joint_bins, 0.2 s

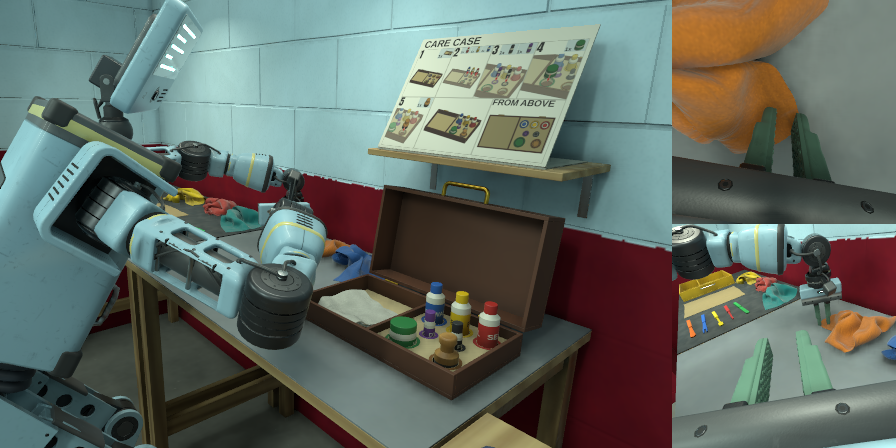R joints 82 63 -53 130 -79 20 -23, 468 -97 211, 36 92 -13, 93 -37 0, 24. L joints 124 14 -115 43 -70 75 -93, 689 201 14, 1 -1 -100, -88 47 -1, 16. Torso joints 349. Base. Camera -90 -1109 477, 57 78 -25, 81 -58 3

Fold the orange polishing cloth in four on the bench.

128 128 128 128 128 128 128 55 128 128 128 128 128 128 128 28 128 128 128 128
